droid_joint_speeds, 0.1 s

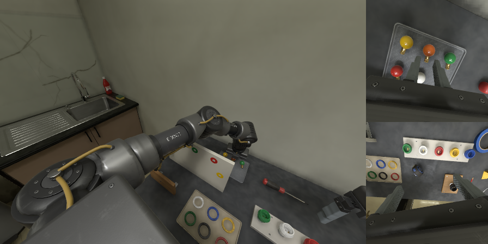R joints 135 25 -126 123 -57 27 -18, 440 -200 329, 0 0 -100, 36 -93 0, 110. L joints 86 -2 -126 46 -54 8 -23, 697 121 54, 24 5 -97, 19 -98 0, 28. Torso joints 784. Base. Head 40 36. Camera 117 56 695, 62 52 -59, 64 -77 0

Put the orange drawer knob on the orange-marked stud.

[0.00, 0.01, -0.01, 0.00, 0.00, 0.00, -0.01, 0.00, -0.25, -0.22, -0.15, -0.57, 0.06, 0.21, -0.14, 0.75, 0.000, 0.000, 0.000, 0.00, 0.00, 0.00]
